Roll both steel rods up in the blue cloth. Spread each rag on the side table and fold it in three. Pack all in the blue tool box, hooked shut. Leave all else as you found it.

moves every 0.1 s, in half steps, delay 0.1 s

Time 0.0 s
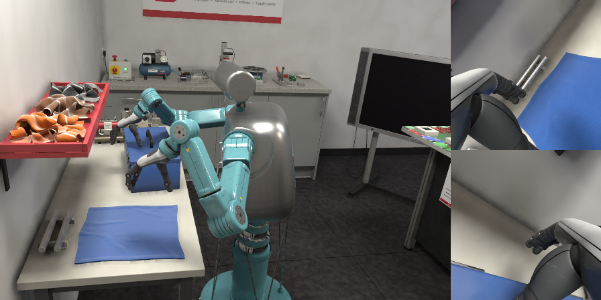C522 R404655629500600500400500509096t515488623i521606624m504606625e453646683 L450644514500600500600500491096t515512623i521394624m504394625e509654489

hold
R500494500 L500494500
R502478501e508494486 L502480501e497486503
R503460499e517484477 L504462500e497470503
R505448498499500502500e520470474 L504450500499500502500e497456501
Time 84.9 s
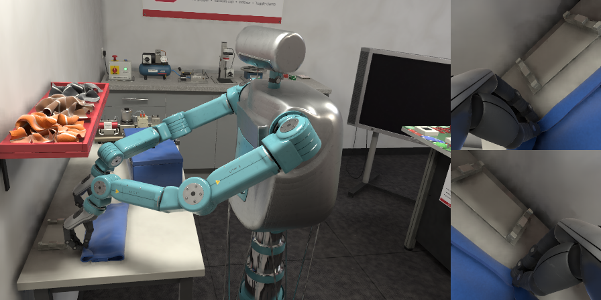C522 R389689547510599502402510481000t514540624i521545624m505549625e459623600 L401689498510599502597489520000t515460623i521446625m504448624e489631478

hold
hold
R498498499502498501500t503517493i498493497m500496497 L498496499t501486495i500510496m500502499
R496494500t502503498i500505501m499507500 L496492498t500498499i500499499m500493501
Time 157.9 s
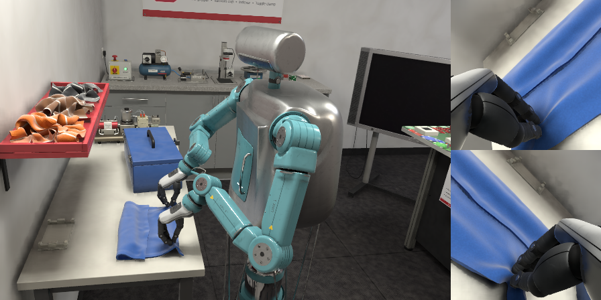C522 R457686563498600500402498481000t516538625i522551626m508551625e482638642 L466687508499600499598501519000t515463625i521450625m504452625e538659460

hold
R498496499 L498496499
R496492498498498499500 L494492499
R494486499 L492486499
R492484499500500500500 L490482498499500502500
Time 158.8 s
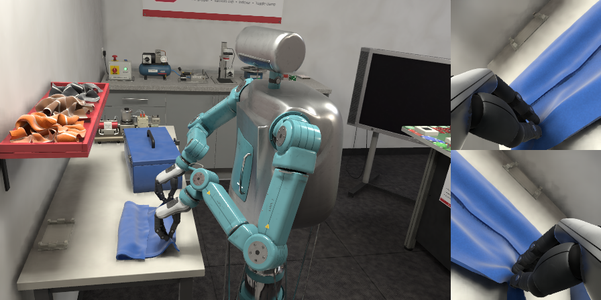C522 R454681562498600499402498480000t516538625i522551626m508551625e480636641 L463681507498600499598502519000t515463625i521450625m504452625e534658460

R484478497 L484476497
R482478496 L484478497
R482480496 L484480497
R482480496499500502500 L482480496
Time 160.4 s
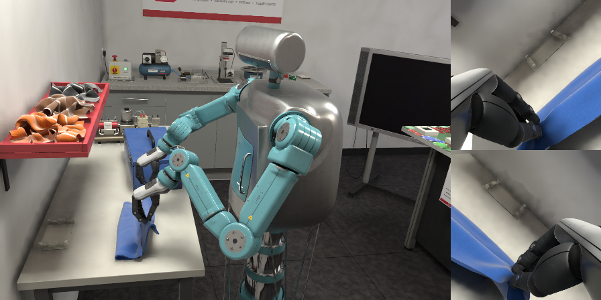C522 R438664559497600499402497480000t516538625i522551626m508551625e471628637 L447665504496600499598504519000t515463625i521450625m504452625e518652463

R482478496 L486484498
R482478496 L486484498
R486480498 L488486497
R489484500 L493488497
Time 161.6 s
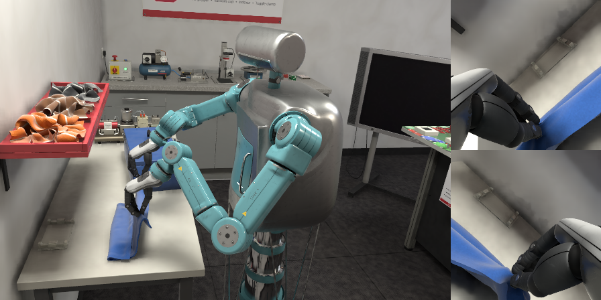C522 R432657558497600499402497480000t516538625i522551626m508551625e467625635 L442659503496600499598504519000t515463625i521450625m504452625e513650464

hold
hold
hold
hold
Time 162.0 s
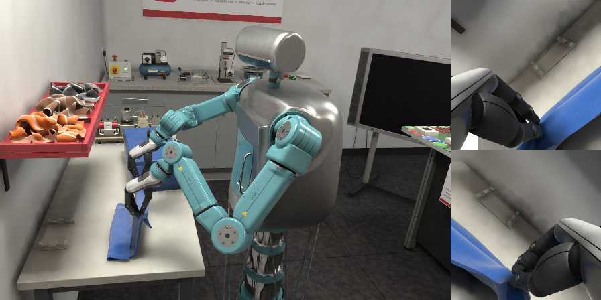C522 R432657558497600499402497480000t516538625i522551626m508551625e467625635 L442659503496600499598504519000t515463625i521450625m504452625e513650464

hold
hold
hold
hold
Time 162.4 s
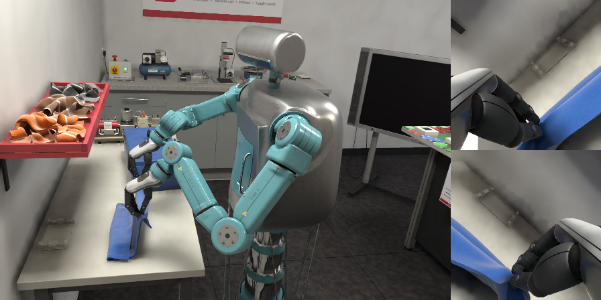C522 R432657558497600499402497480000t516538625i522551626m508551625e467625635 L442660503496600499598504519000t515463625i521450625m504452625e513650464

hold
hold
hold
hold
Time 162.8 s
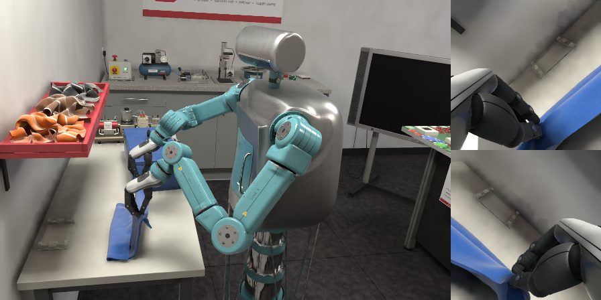C522 R432657558497600499402497480000t516538625i522551626m508551625e467625635 L442660503496600499598504519000t515463625i521450625m504452625e513650464

hold
hold
hold
hold
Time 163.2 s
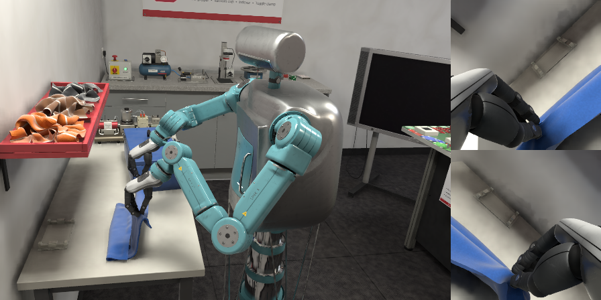C522 R432657558497600499402497480000t516538625i522551626m508551625e467625635 L442660503496600499598504519000t515463625i521450625m504452625e513650464

hold
hold
hold
hold
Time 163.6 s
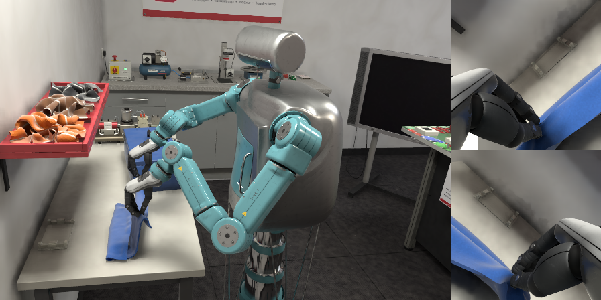C522 R432657558497600499402497480000t516538625i522551626m508551625e467625635 L442660503496600499598504519000t515463625i521450625m504452625e513650464

hold
hold
hold
hold
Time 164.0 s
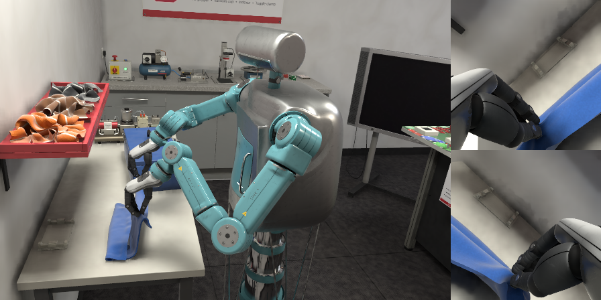C522 R432657558497600499402497480000t516538625i522551626m508551625e467625635 L442660503496600499598504519000t515463625i521450625m504452625e513650464

hold
hold
hold
hold
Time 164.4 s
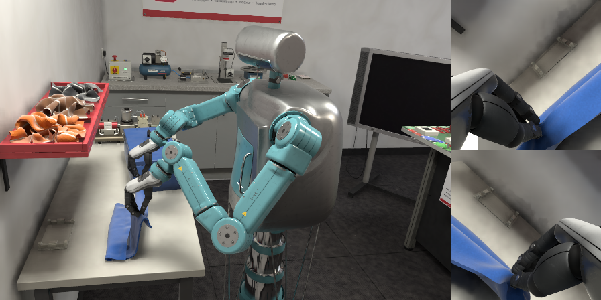C522 R432657558497600499402497480000t516538625i522551626m508551625e467625635 L442660503496600499598504519000t515463625i521450625m504452625e513650464

hold
hold
hold
hold
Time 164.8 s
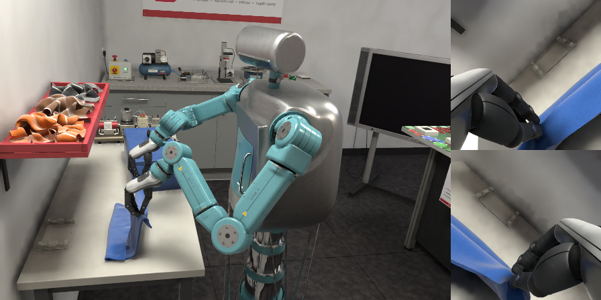C522 R432657558497600499402497480000t516538625i522551626m508551625e467625635 L442660503496600499598504519000t515463625i521450625m504452625e513650464

hold
hold
R505506502 L506506501
R512514503 L510510502
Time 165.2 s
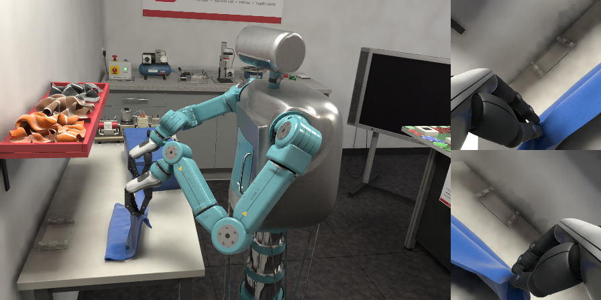C522 R432657558497600499402497480000t516538625i522551626m508551625e467625635 L442659503496600499598504519000t515463625i521450625m504452625e513650464

R518522504 L518516504
R522526505 L523522503
R528530506 L526526505
R533534506 L528528506501500498500
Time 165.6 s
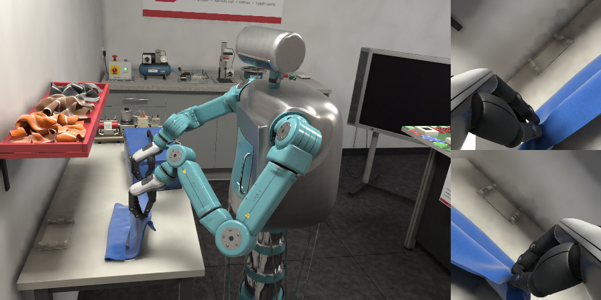C522 R435661559497600499402497480000t516538625i522551626m508551625e469627636 L446663504496600499598504519000t515463625i521450625m504452625e516652463

R532536507e515512511 L531530505
R532536507 L533532506
R532536507 L533534506
R533534506 L532532507
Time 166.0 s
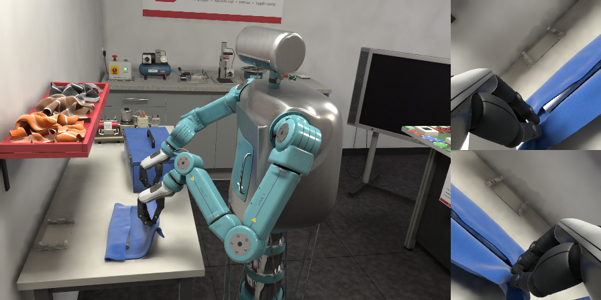C522 R442669560497600499402497480000t516538625i522551626m508551625e473630639 L452669505497600500598503519000t515463625i521450625m504452625e523655462

R533534506 L532532507
R533536506 L530534507
R532536507 L529536504
R530536507 L528536506e530504491
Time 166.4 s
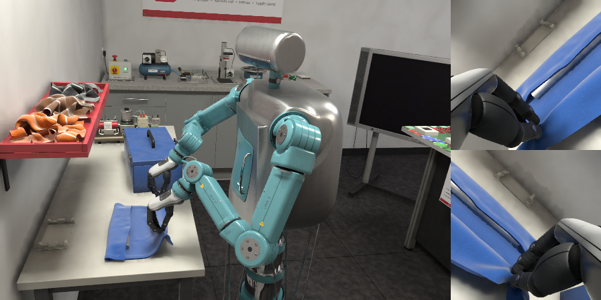C522 R449676561497600499402496480000t516538625i522551626m508551625e477634641 L459676506497600499598503520000t515463625i521450625m504452625e530657461

R528538506 L526538505e528502491
R524540504 L524538504
R522536505 L520534504
R516528503 L514530502
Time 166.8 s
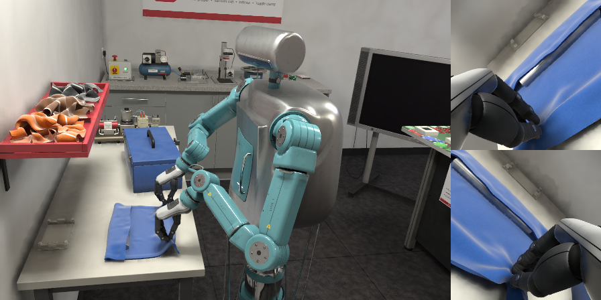C522 R455684563497600499402497480000t516538625i522551626m508551625e482637642 L464684508497600500598503519000t515463625i521450625m504452625e537658460

R510520502 L508522501
R506514501 L506514501
R504508502
L502502501
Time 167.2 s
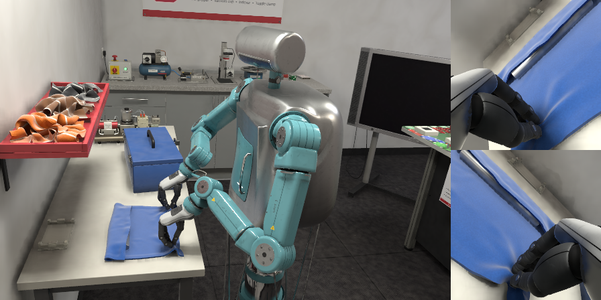C522 R457689563497600499402497480000t516538625i522551626m508551625e484639642 L467689508497600499598503519000t515463625i521450625m504452625e540659459

hold
hold
hold
R503496499502500501500t503533484i497480490m497490495e493496497 L500496500t504467484i498520490m501510494
R504492500t502518492i498492496m497499498 L502492501t502481492i499507496m501499498
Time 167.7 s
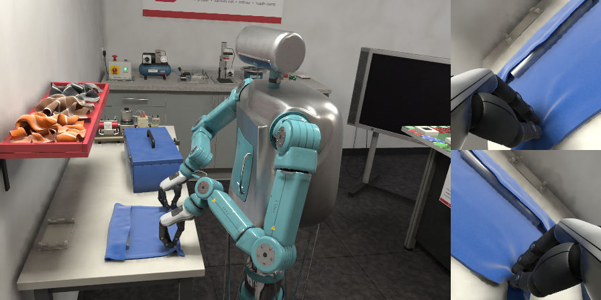C522 R458689563497600499402497480000t516538625i522551626m508551625e484639643 L467689508497600499598503519000t515463625i521450625m504452625e540659459

R503486499t500495499i499512500m499515500 L502488501t500504498i500486501m499485500
R500482500t500481500i500522500m500523501 L499484502t499517499i500478500m499480500
R498478499t501478500i500522499m500521500 L497480501t499522500i500479499m498476500
R498478499t500483500 L497478501t499517501i500485499m499485500
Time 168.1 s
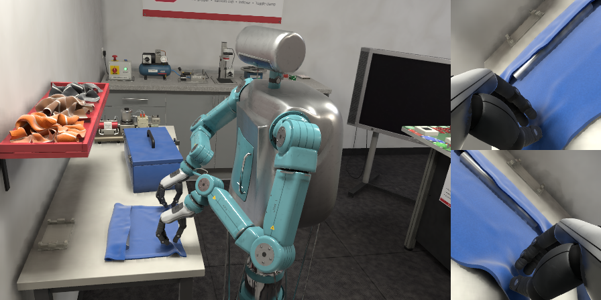C522 R458686563496600500402496480022t515529624i521565626m505567626e483638642 L467686508497600500598503519020t515470624i521435626m505436625e539659460

R496480498t500494500i500505500m499504500 L497478501t500507500i500494500m499493500
R497484497 L497482501498500499500t500501500
R497488497t500501500 L496488500i500501500
R496492498 L496492500i500501500
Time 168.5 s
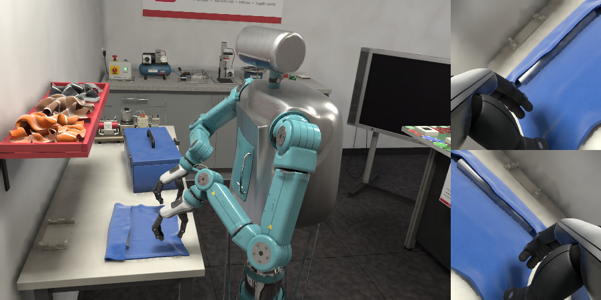C522 R458682563496600500402496480041t515518624i521575625m504575625e482637642 L466682508497600499598503519041t515481624i521425625m504425625e537659461

R498496499
hold
hold
R493500495500496500500t500494500i500506500m500506500 L494500504500502500500t500506500i500494500m500494500
R486500487501494498500t500489500i500511500m500511500 L483500508500506500500t500512500i500488500m500489500
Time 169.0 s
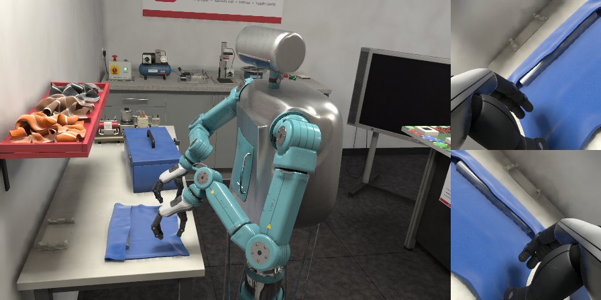C522 R457681562496600500402496480040t515519624i521574625m504575625e481637641 L466681508497600499598503519041t515481624i521426625m504425625e536659461

R477500479501490498500t500484500i500516500m500516500 L473500512500512500500t500516500i500483500m500484500
R468500473500486500500t500482500i500517500m500517500 L466502513501516498500t500518500i500482500m500482500
R463502466498482499500t500484500i500514500m500515500 L460502517501518498500t500515500i500487500m500486500
R461502465499482497500t500490500i500509500 L455500517503518499500i500492500
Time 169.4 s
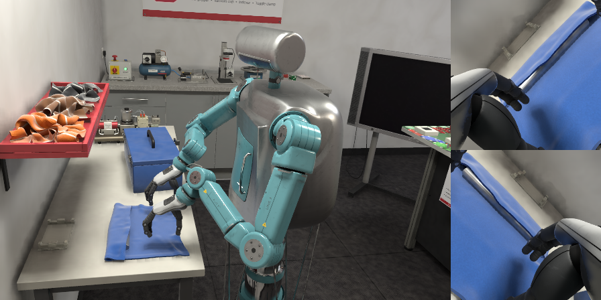C522 R452681558497600500404497472077t515501624i521593626m504593626e479636639 L460682511498600499599502510078t515499624i521406626m504406625e532658462

R464502469501484498500e475486482 L460500517502516501500e465488500
R470500474500486500500 L468500514500514500500
R479500482500490500500 L478500510500510500500
R487500490498494499500 L486500507500506500500
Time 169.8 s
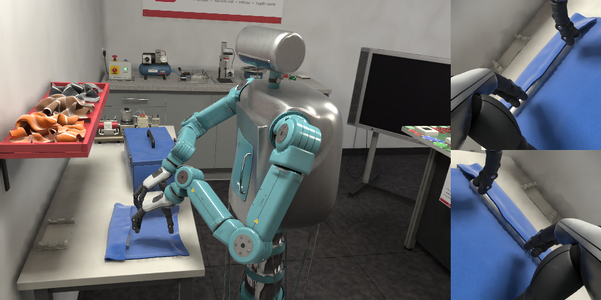C522 R445682551498600500408499461090t515494624i521599626m504600626e474634635 L452682515498600500600502499090t515506624i521401626m504401625e525656462

R493500495 L492500503
R498500499500498500500
L500500500
hold
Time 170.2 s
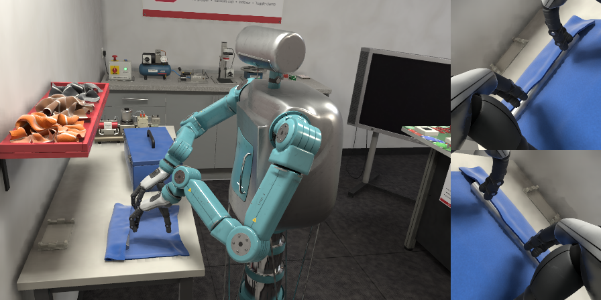C522 R444682550499600500409499459090t515494624i521599626m504600626e473633634 L451682515498600500600502497090t515506624i521401626m504401625e523655463

hold
R500502500 L500502500501500498500
R500506500 L500506500
R498510499501500498500 L498510499501500498500
R498514499502500496500 L498514499502500496500
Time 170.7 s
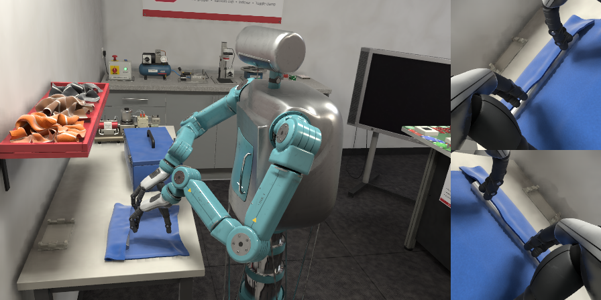C522 R444682550499600500409499459090t515494624i521599626m504600626e473634635 L451682515499600500600501497090t515506624i521401626m504401625e523655463

R498514499502500496500 L498516499500500496500
R498516499502500496500 L496516498500500496500
R496516500502502496500 L496514498500502496500
R494516499502502496500 L495516498
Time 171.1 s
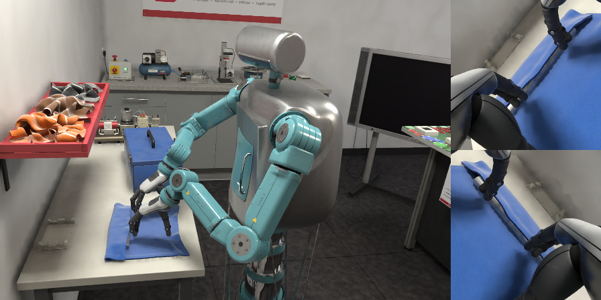C522 R443685550501600501409502459090t515494624i521599626m504600626e473634634 L450685515502600500600498497090t515506624i521401626m504401625e523655463

R493514497 L494516499501500498500
R493514497 L492516499
R490512498 L490512498
R487508499 L488508497
